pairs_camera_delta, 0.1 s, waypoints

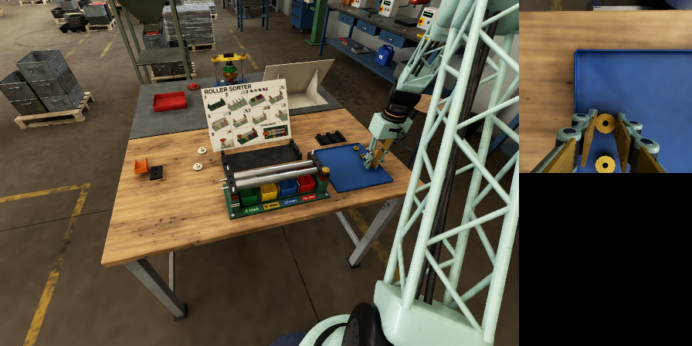R 517 -47 1045, 0 71 71, -99 8 -8, 28. Base. Head -15 45. Camera 738, 0 -71 -71

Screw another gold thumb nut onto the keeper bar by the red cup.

position x=-8 y=-16 z=-18 rotation rx=+0.1 ry=+0.1 rz=-0.1 grip=-8 | base forward=+0 left=+1 turn_left=+0.0 | head pan=-0.9 tilt=-0.3
